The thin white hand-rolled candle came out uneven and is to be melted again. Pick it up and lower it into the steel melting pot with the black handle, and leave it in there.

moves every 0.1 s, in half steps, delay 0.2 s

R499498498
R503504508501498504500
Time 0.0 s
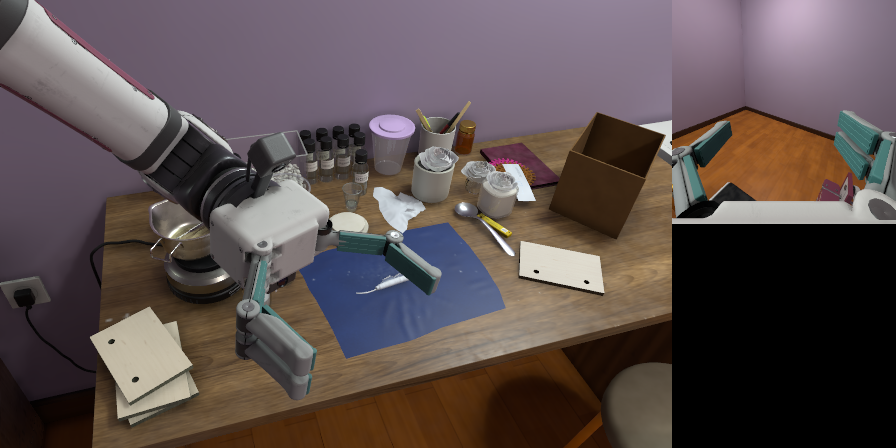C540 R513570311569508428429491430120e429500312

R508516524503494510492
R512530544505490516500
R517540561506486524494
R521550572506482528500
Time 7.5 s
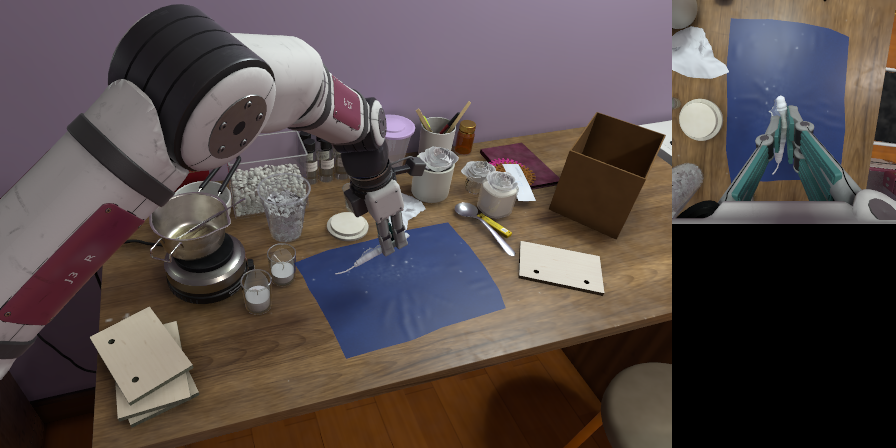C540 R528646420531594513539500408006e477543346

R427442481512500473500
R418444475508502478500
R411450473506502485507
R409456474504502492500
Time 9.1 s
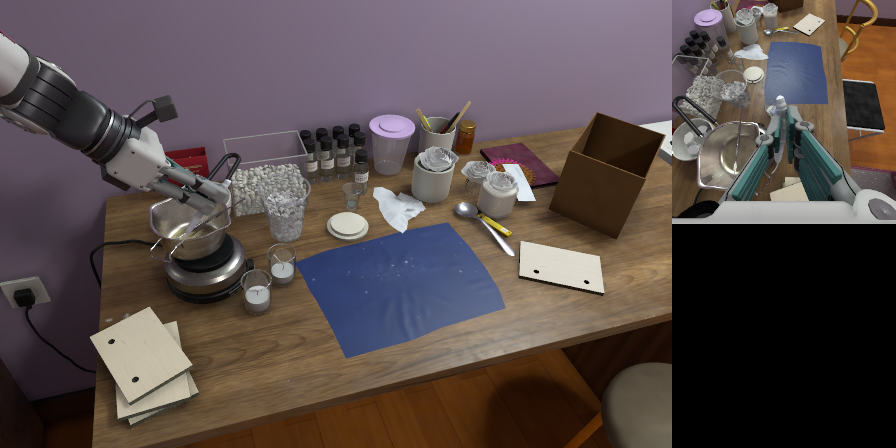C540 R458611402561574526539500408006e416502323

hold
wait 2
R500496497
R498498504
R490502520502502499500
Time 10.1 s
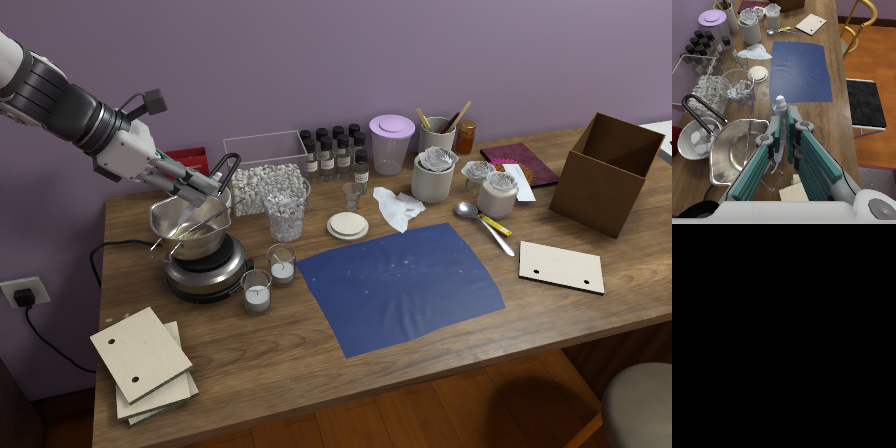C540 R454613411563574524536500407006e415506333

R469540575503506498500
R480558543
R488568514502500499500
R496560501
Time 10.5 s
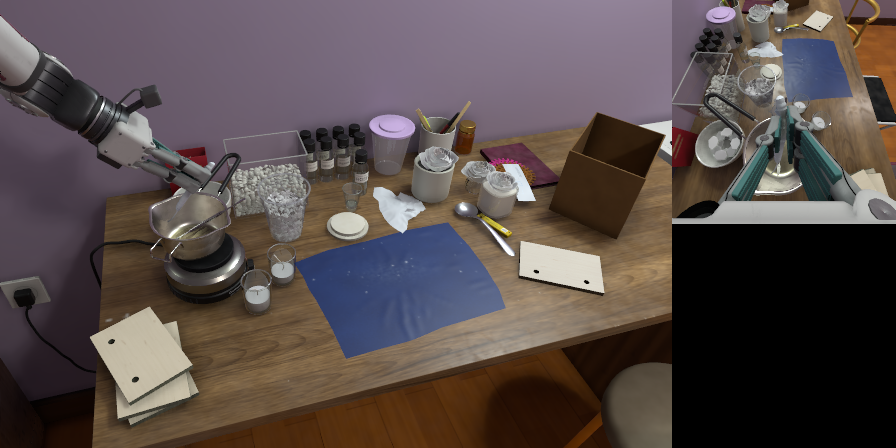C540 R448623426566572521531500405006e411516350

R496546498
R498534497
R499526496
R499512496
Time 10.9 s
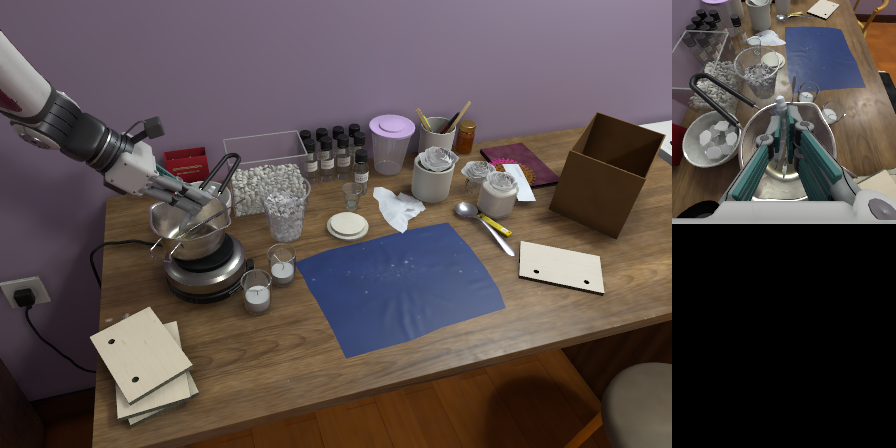C540 R447635426566572521531500405006e409521357

hold
hold
hold
hold
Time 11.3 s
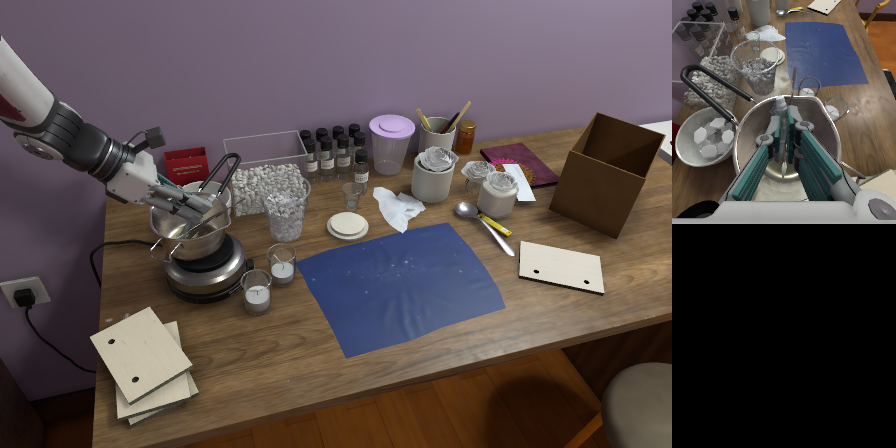C540 R447637426566572521531500405006e409522359

hold
R502496499
hold
hold
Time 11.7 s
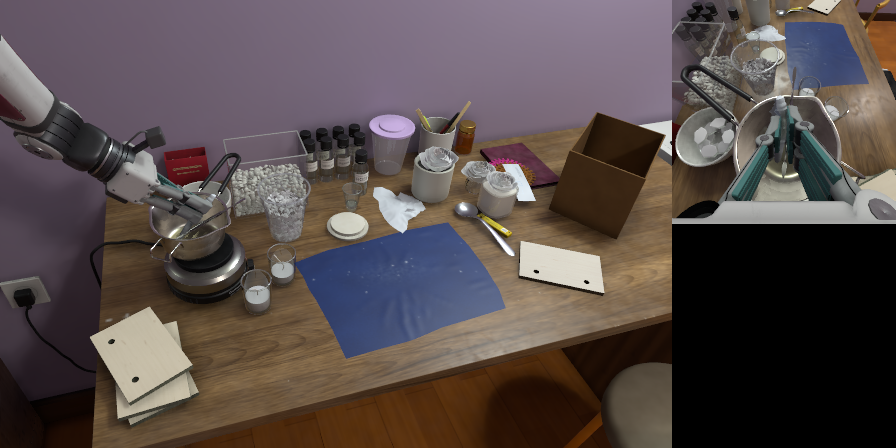C540 R447637426566572521531500405006e409522359

R502496499500500500515
hold
hold
hold
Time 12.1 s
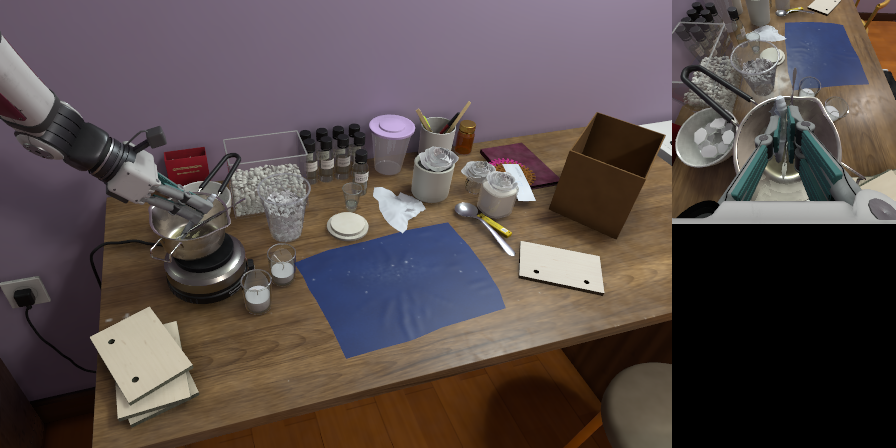C540 R447637426566572521531500405020e409522359

hold
R496484498
R491464495500500500513
R484440492
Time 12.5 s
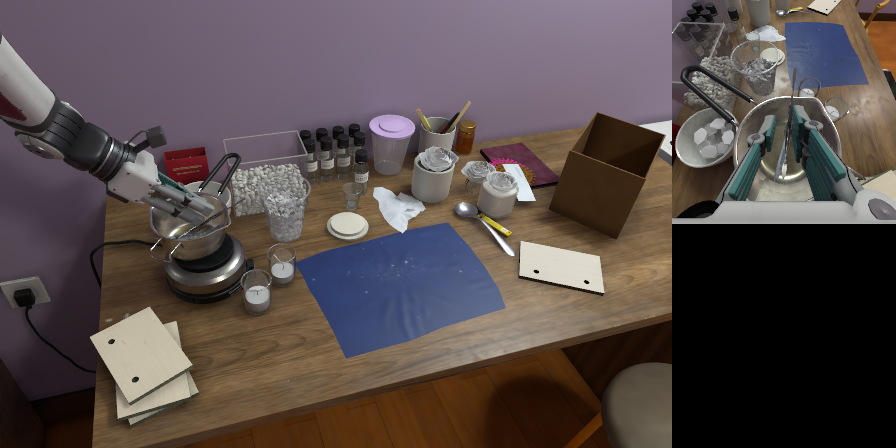C540 R447636426566572521531500405021e409522358

R480422490500500500540
R478408492500500500537
R478400492500502500540
R480402490500502500531
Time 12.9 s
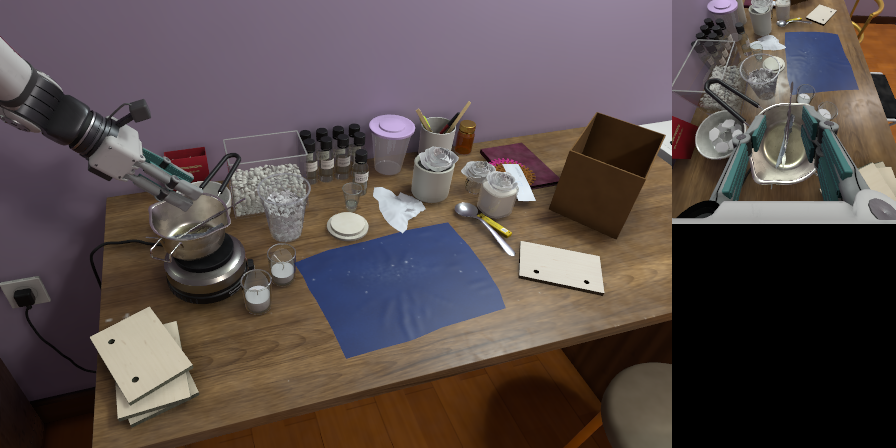C540 R443620425566572522531500405068e409514348

R483414491500500500527
R487430493
R491450495
R495470496
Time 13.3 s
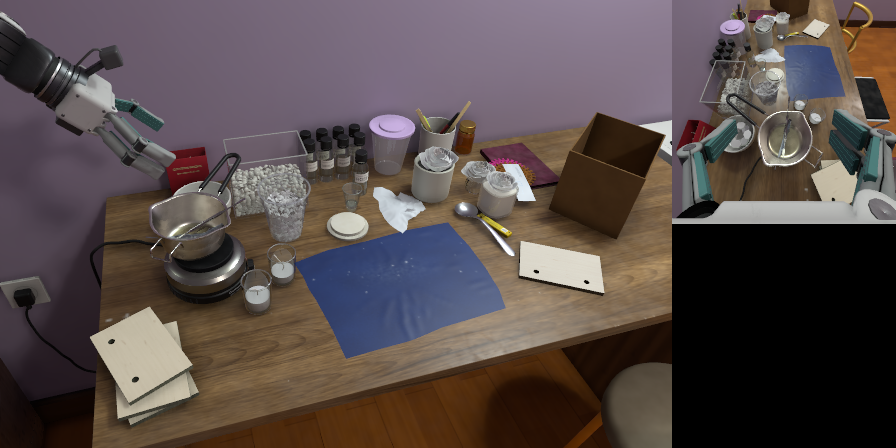C540 R439603423566572522531500405111e409509339

hold
R502496499
hold
hold
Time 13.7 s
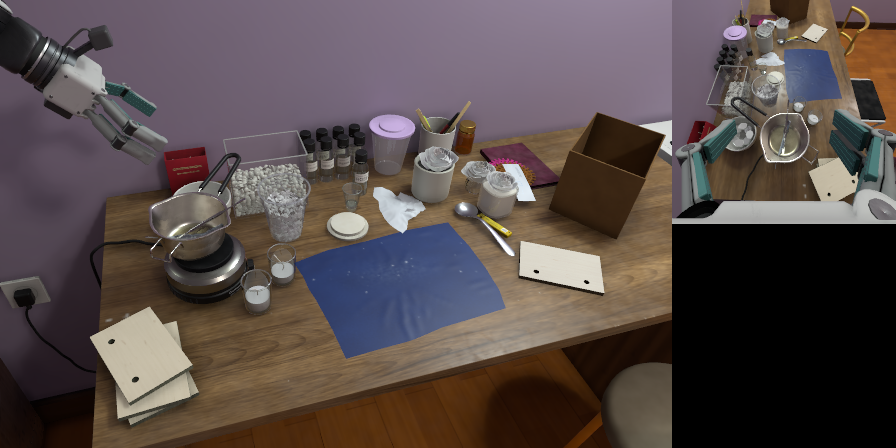C540 R438598423566572521531500405111e409507336

hold
hold
hold
hold
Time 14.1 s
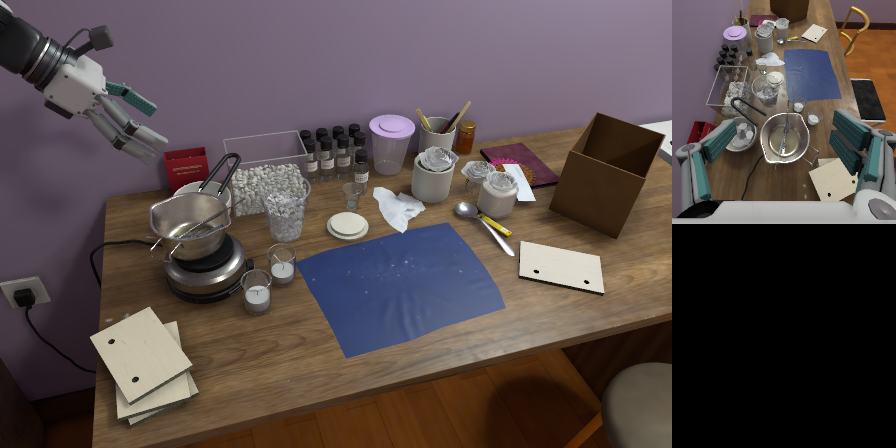C540 R438598423566572521531500405111e409507336

hold
hold
hold
hold
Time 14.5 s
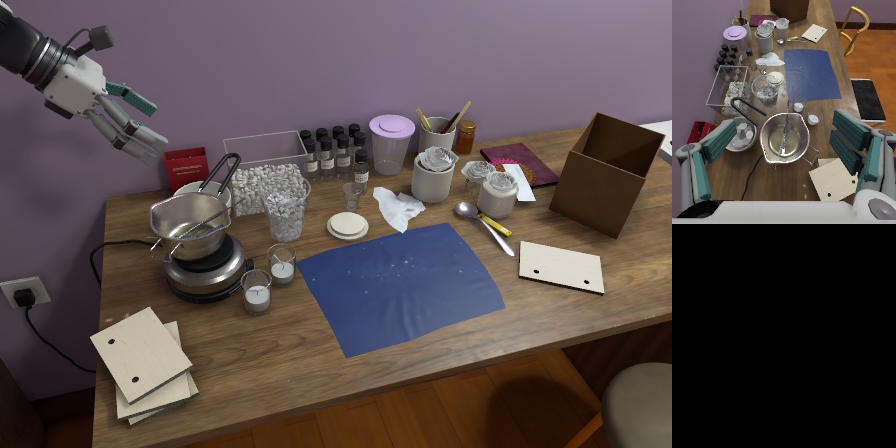C540 R438598423566572521531500405111e409507336

hold
hold
hold
hold
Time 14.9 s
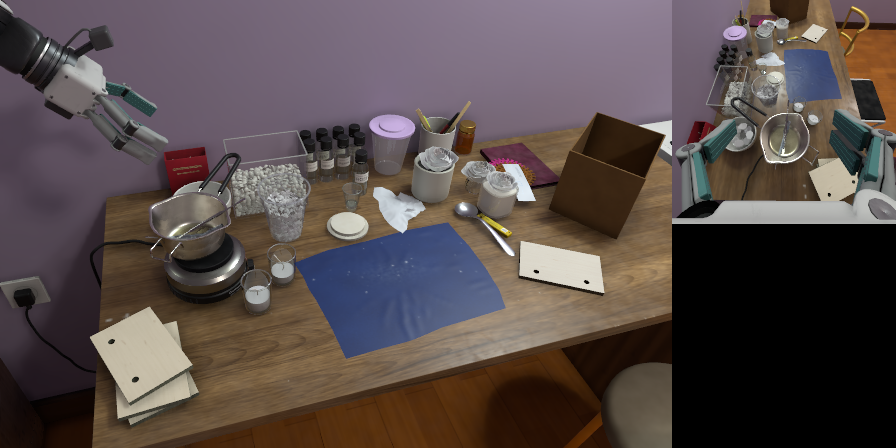C540 R438598423566572521531500405111e409507336

hold
hold
hold
hold
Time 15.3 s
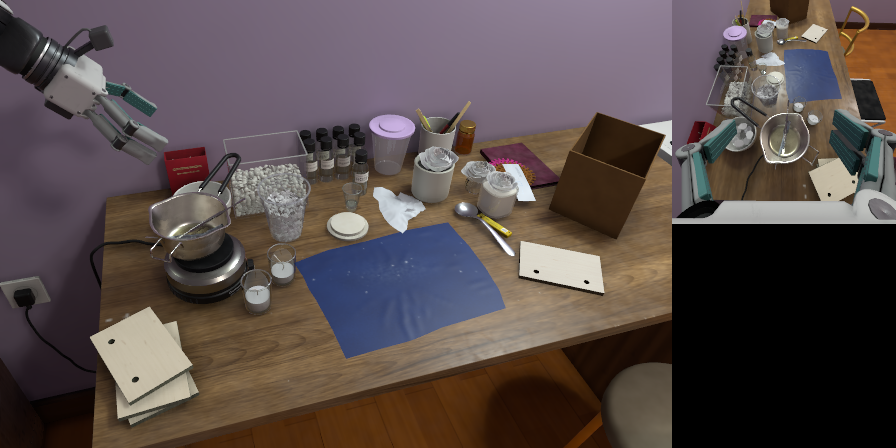C540 R438598423566572521531500405111e409507336

hold
hold
hold
hold
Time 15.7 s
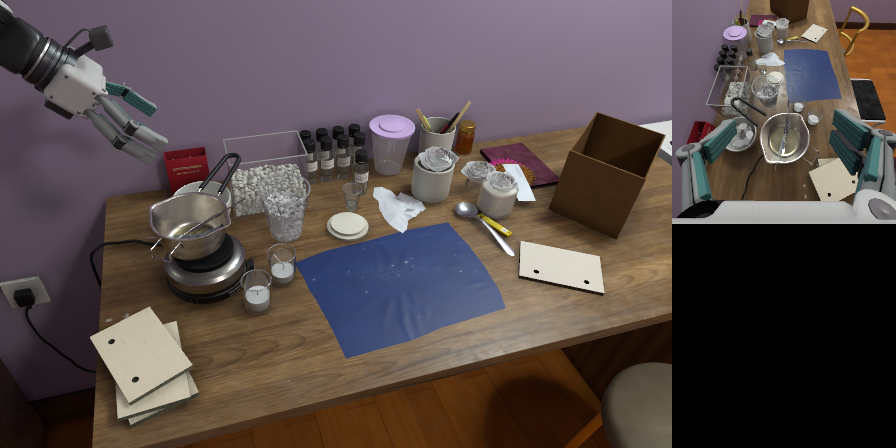C540 R438598423566572521531500405111e409507336

hold
hold
hold
hold
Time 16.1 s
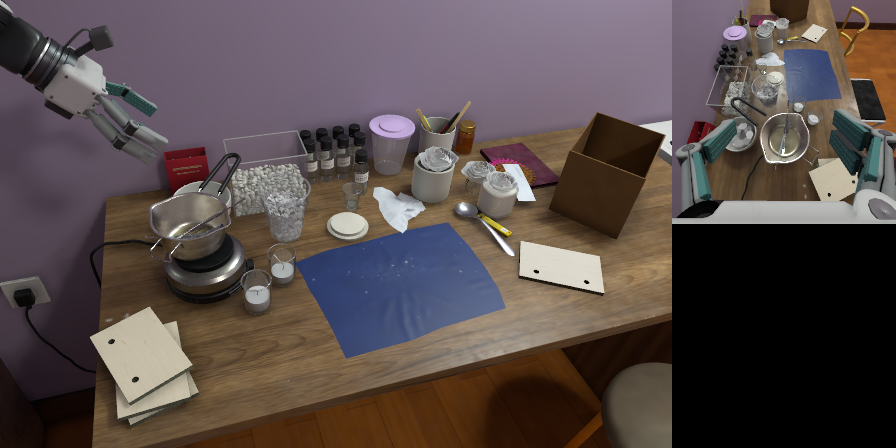C540 R438598423566572521531500405111e409507336

hold
hold
hold
hold
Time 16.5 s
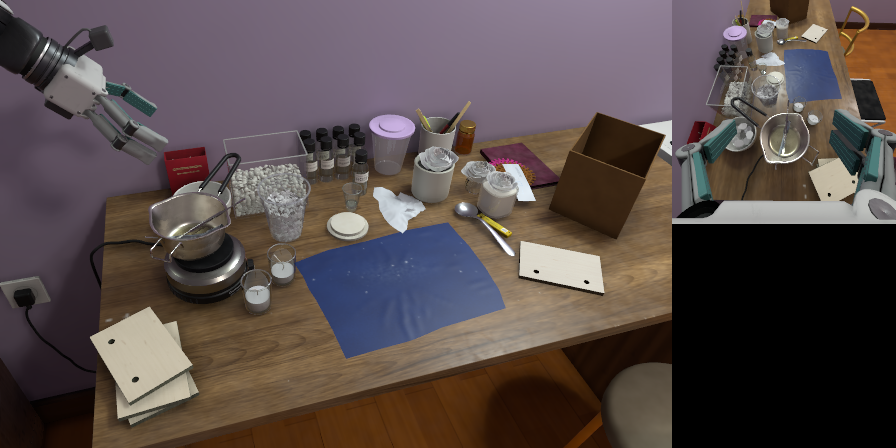C540 R438598423566572521531500405111e409507336

hold
hold
hold
hold
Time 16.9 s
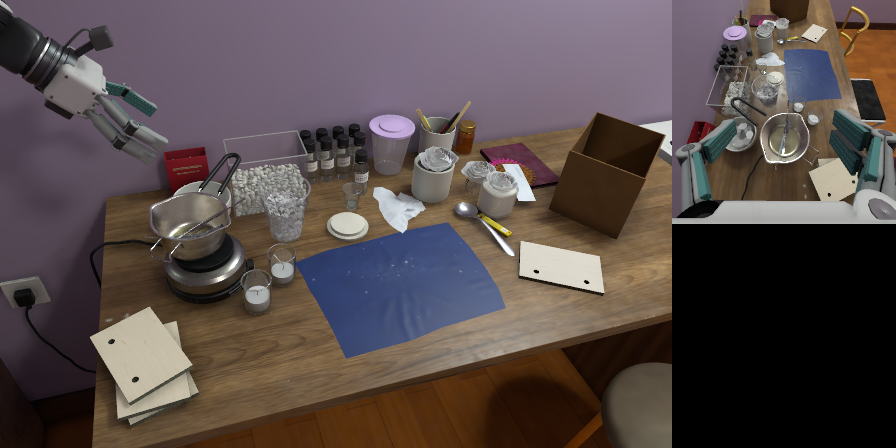C540 R438598423566572521531500405111e409507336

hold
hold
hold
hold
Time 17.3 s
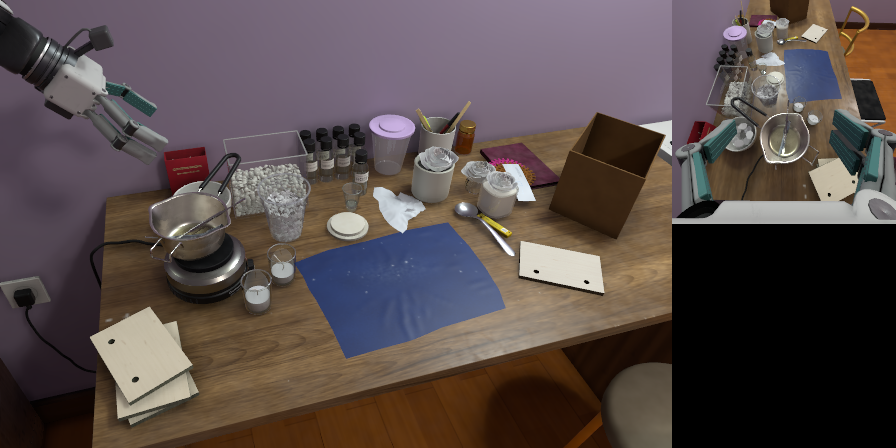C540 R438598423566572521531500405111e409507336

hold
hold
hold
hold
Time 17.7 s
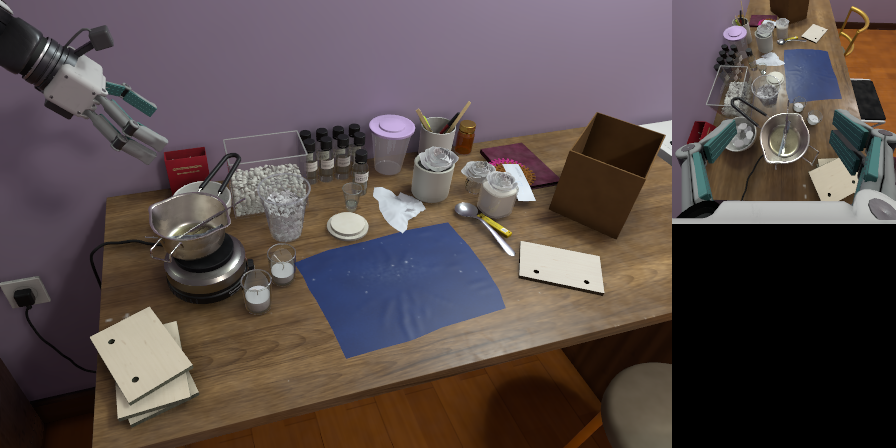C540 R438598423566572521531500405111e409507336

hold
hold
hold
hold
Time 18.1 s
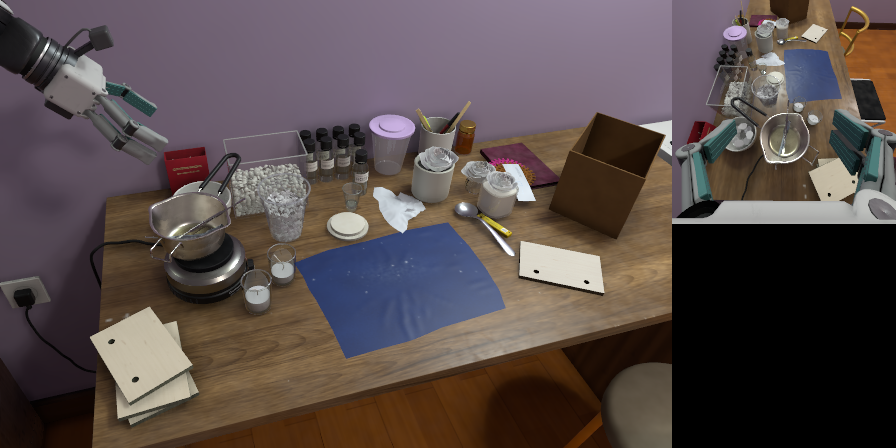C540 R438598423566572521531500405111e409507336

hold
hold
hold
hold
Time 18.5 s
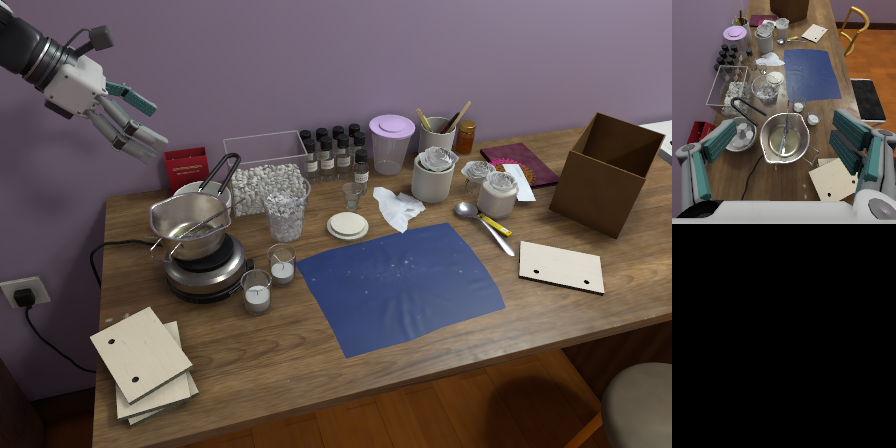C540 R438598423566572521531500405111e409507336

hold
hold
hold
hold
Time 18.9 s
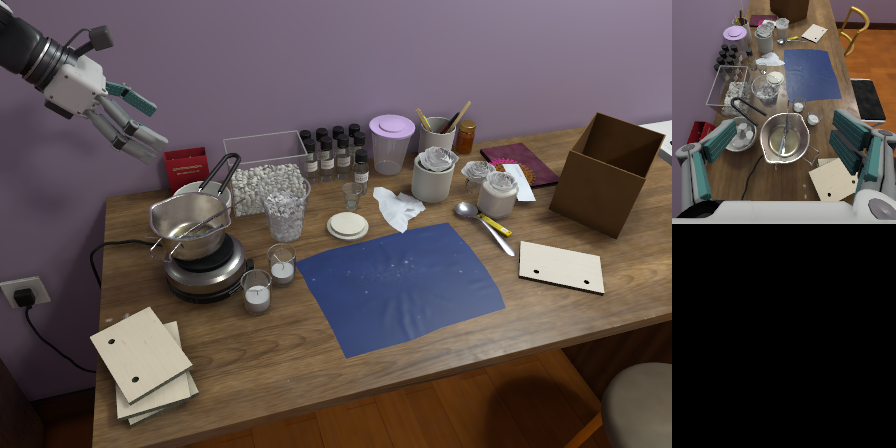C540 R438598423566572521531500405111e409507336

done
